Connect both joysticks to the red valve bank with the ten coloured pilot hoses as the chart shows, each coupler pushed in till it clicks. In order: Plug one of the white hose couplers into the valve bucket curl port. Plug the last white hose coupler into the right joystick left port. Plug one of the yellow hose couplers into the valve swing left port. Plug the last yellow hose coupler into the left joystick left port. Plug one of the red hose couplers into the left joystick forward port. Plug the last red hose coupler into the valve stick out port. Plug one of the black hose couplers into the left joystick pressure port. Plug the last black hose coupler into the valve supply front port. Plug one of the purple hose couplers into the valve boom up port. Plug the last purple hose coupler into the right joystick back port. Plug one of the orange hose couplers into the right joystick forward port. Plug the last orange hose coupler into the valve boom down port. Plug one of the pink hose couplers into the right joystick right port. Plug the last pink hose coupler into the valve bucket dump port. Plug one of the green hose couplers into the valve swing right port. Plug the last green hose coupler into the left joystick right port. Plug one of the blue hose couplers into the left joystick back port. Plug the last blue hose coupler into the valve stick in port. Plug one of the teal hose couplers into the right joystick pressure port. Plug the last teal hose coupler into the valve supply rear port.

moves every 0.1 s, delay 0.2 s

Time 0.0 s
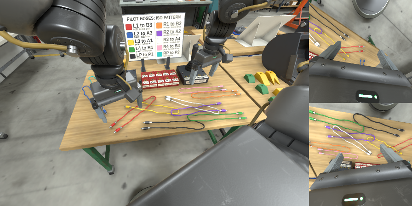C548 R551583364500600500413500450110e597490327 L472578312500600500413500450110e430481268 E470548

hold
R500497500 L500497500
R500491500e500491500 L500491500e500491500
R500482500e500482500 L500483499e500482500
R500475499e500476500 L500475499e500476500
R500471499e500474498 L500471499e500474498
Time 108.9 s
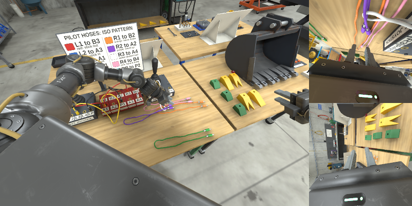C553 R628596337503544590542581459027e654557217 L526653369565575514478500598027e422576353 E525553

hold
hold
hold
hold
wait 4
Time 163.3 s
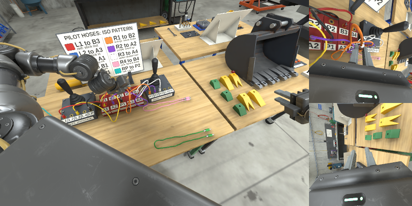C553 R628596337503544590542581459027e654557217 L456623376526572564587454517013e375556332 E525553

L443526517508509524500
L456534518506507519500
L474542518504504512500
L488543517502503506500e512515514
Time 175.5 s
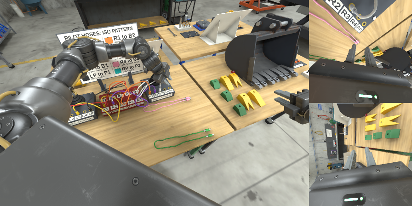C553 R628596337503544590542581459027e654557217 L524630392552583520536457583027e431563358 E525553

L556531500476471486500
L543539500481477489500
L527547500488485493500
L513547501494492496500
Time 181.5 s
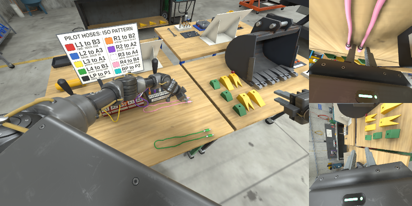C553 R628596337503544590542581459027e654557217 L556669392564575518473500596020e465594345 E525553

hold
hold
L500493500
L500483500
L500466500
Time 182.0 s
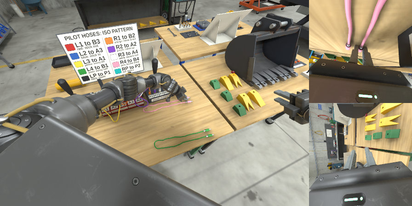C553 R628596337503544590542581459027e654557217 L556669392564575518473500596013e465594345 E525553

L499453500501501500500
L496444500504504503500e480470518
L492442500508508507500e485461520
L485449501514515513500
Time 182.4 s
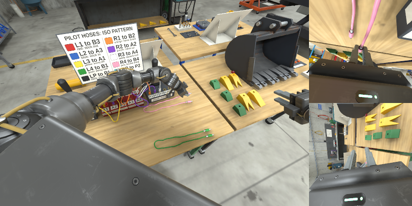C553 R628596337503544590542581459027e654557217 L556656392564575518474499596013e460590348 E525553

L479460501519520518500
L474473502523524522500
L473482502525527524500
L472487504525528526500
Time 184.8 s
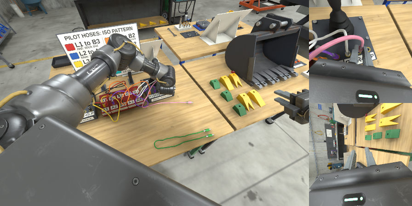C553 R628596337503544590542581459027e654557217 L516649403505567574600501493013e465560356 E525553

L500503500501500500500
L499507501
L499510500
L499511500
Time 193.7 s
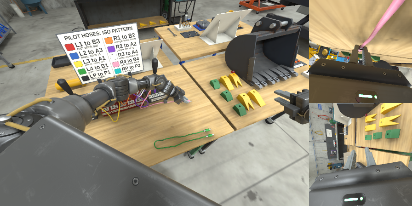C553 R628596337503544590542581459027e654557217 L555664382574567505494499600013e454595346 E525553

L456452496527516516500
L449449497530519519500
L445450499530520522500
L442454501530522524500
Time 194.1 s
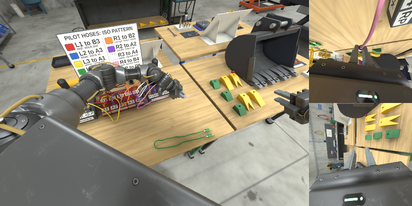C553 R628596337503544590542581459027e654557217 L543648380565575514510473596013e440583353 E525553

L439461504529523526500e477449507
L437469508528523527500e476454504
L433478513527523529500
L430488516525523530500
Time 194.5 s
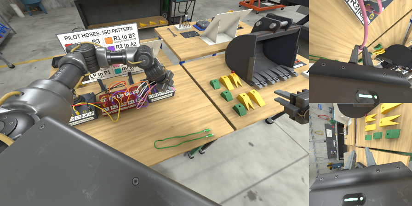C553 R628596337503544590542581459027e654557217 L522630380547583530547447571013e427564357 E525553

L427497520524523531500
L425505523522523532500
L427512525520522532500e468498489
L431517526518520530500e466503487
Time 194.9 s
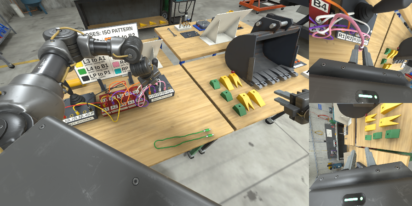C553 R628596337503544590542581459027e654557217 L495624386527584548583455533013e416553356 E525553

L443526526514516525500
L456534525510512520500
L473542522506508513500
L486544519504504507500
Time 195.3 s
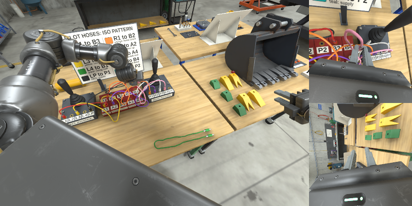C553 R628596337503544590542581459027e654557217 L469630396510577563599488500013e404554352 E525553

L496536513
L500524508
L501512503
hold
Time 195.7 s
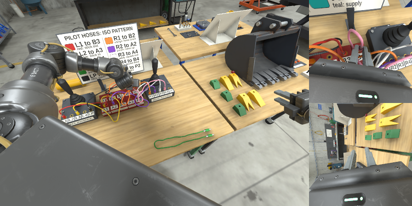C553 R628596337503544590542581459027e654557217 L461646403504575566600501493013e401563349 E525553

hold
hold
hold
hold
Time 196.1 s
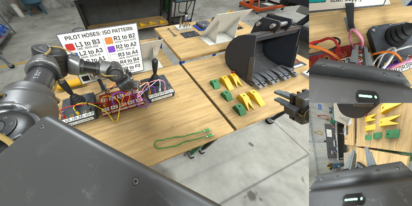C553 R628596337503544590542581459027e654557217 L461649404505574567600500493013e401565349 E525553

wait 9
L500503501
L501507501501500500500
L500510501
L500511500e503503501
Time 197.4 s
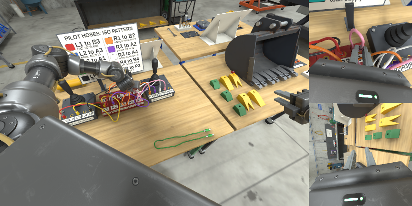C553 R628596337503544590542581459027e654557217 L462649404505574567600500493013e401565349 E525553

L499512500499500500500
L500513499
L499515499498501501500
L499515499497501501500
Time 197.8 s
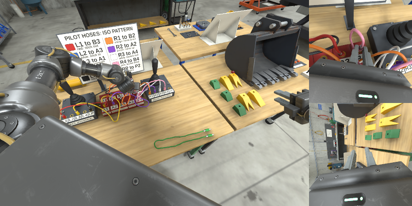C553 R628596337503544590542581459027e654557218 L462653404505574567600500493013e402566350 E525553

L499517499
L499518499
L499514499
hold
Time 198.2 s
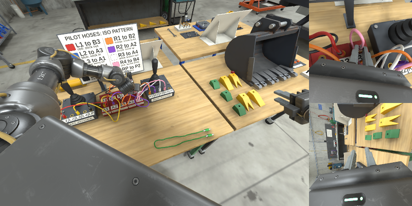C553 R628596337503544590542581459027e654557218 L461655405504574567600501493013e403568350 E525553

L499507500498501500500
L500503500499500500500
L500502500
hold
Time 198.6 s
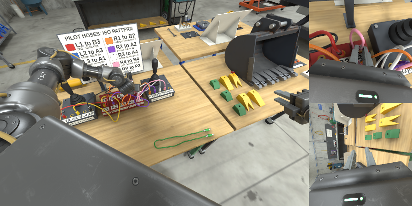C553 R628596337503544590542581459027e654557218 L461655404505574567600500493013e403568350 E525553

hold
hold
hold
L500502501499500500510
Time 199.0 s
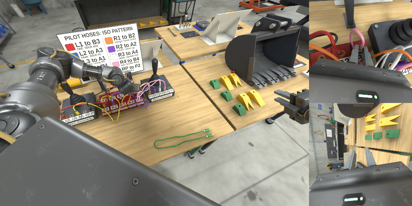C553 R628596337503544590542581459027e654557217 L461655404505574567600500493013e403568350 E525553

hold
hold
hold
L500497497
L500492492
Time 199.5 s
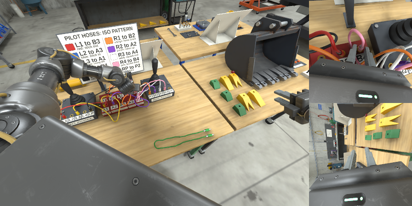C553 R628596337503544590542581459027e654557217 L461655404505575567600500493023e403568350 E525553

L499480485500500500504
L499467476
L499455474e493477501
L503449478500500499500e499473504
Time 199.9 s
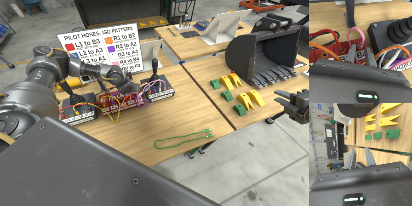C553 R628596337503544590542581459027e654557217 L461651400505575566600500493027e401566349 E525553

L513453488499499496500
L528467496498497492500
L546481501496494487500
L562491502494492482500
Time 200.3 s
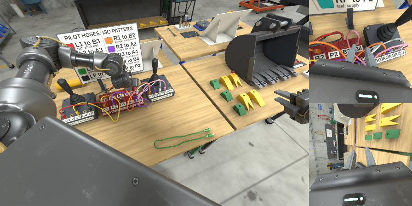C553 R628596337503544590542581459027e654557217 L464633393507575566600496493027e400557350 E525553

L573495500492490478500
L577497496490489476500e543506513
L578497491488488475500e544508510
L578498486486487474500e543511507
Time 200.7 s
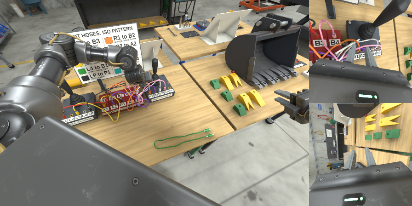C553 R628596337503544590542581459027e654557217 L485629393517576562597475503027e413557355 E525553

L577501480484486474500e541516505
L575503475483485474500e540519502
L572506468480483473500e539524498
L569508462478482474500
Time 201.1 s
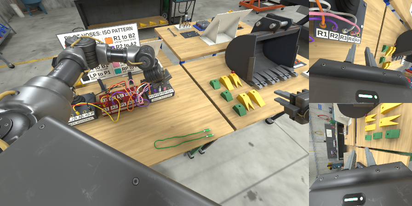C553 R628596337503544590542581459027e654557217 L518629387535578551578445530027e430561358 E525553

L564511456476481475500
L560514451475480476500
L555517447473479477500
L551520443472479477500e527544480
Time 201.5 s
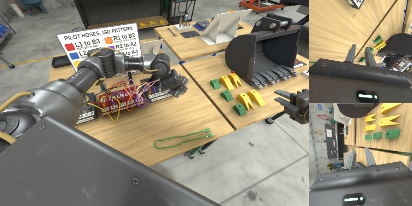C553 R628596337503544590542581459027e654557217 L545632373551577539545438564027e446571357 E525553

L546521441471479479500
L542523439470479480500
L537523441470479482500
L532524445472480485500
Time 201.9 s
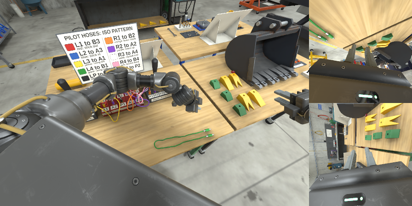C553 R628596337503544590542581459027e654557217 L564640351563573527507460591027e457588350 E525553

L523524458478485489500e509537471
L515528471485490492500e503528477
L507528484491495495500
L502523494
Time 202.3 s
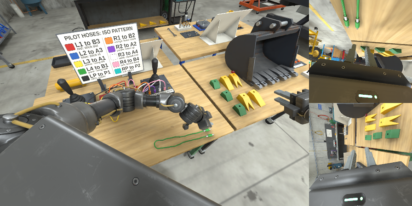C553 R628596337503544590542581459027e654557217 L576650332571568519479495598027e463606337 E525553

L500514499
L500506500501500500500
hold
L499500500
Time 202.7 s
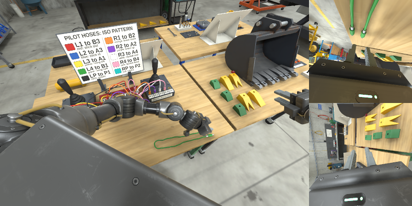C553 R628596337503544590542581459027e654557217 L578657329572567517476501597027e463611332 E525553

hold
hold
hold
L499511500500498500500
L499521501500497500500
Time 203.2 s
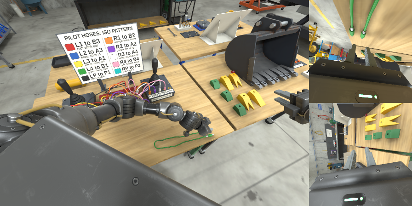C553 R628596337503544590542581459027e654557217 L577658329572567518476500597027e463612332 E525553

L499527500
L500522501
L500516500
L500510499
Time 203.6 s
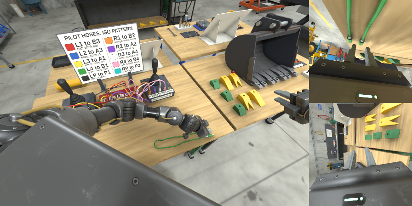C553 R628596337503544590542581459027e654557217 L577664330572567520474500596027e463614330 E525553

L500504500
L499502500
hold
L499500500500500500473
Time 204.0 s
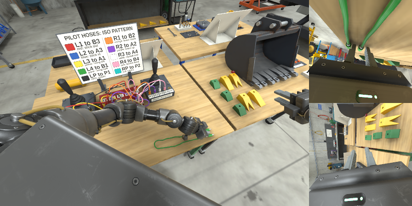C553 R628596337503544590542581459027e654557217 L577669329572567520474500596027e463616328 E525553

L500500500
hold
hold
hold
hold
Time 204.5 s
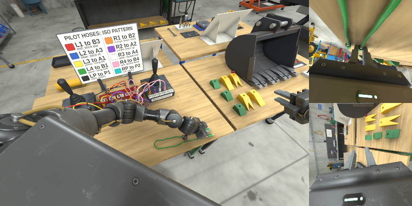C553 R628596337503544590542581459027e654557217 L577669329572567520474500596013e463616328 E525553

L500494500e500496504
L499487500e499494506
L493479501501501500500e493492510
L483475502502502501500e485491513
L468475505505505502500e471489518
L454477507508507503500e459487521
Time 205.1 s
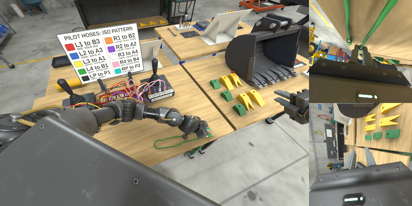C553 R628596337503544590542581459027e653557217 L576665329572567520474500597013e462614330 E525553

L441479509511509504500e447483522
L433478509512510505500e441478521
L430477510514511505500e438474519
L429477510516511506500e437471515
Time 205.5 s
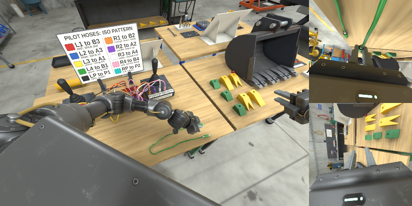C553 R628596337503544590542581459027e654557217 L560655332571567521482489598013e447609337 E525553

L428478511517512508500
L428477511518512509500
L428478512519512510500
L427478512520512511500
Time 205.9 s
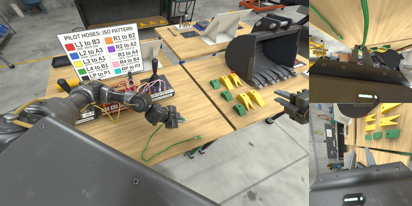C553 R628596337503544590542581459027e654557217 L533646335569568524497469595013e423599343 E525553

L427479513520513513500
L427480513520513514500
L427480514521514515500
L430481513520514515500
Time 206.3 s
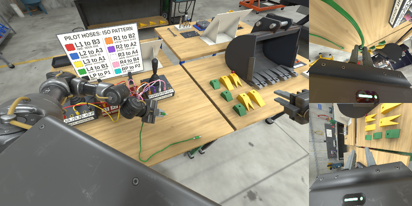C553 R628596337503544590542581459027e654557217 L506638340563571531518447583013e399585341 E525553

L449487509515511512500
L471493506509506507500
L486497503504503504500
L489498503503503504500
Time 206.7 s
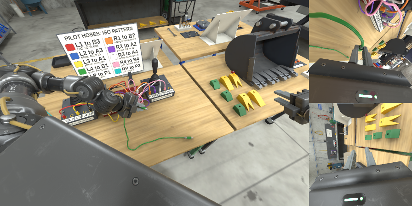C553 R628596337503544590542581459027e654557217 L480631344556573539542434562013e378572331 E525553

L489497503503503504500
L488497503503503503500e492490494
L488497503503502502500e491488494
L488497503504503503500e492484495
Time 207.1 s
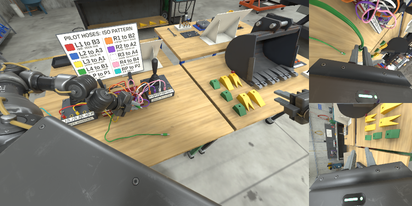C553 R628596337503544590542581459027e653557217 L475630345554574541549434557013e373568328 E525553

L490497503504503503500e494480498
L489497503504503503500e494474499
L489498502503503503500e497472501
L487497503503503503500e498470500
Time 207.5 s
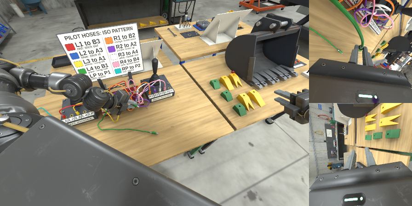C553 R628596337503544590542581459027e654557217 L471628346553574542553433552013e371562326 E525553

L473495507507506508500e484480484
L450492514514512515500
L432492520519518521500
L427494525521521524500
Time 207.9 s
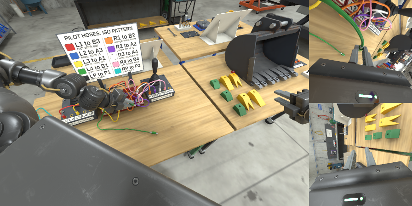C553 R628596337503544590542581459027e654557217 L465627348551574544559433545013e368552325 E525553

L428499530521523526500
L432503535520524528500
L436509539519524529500e490504470
L440513542518524529500e495504484
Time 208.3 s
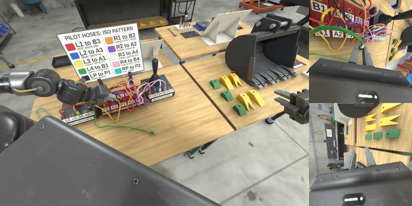C553 R628596337503544590542581459027e654557218 L439625358541575552585448509013e354553300 E525553

L449522540516522525500e500503498
L460531536512519521500
L476539530508513515500
L490544524505507509500e515496540
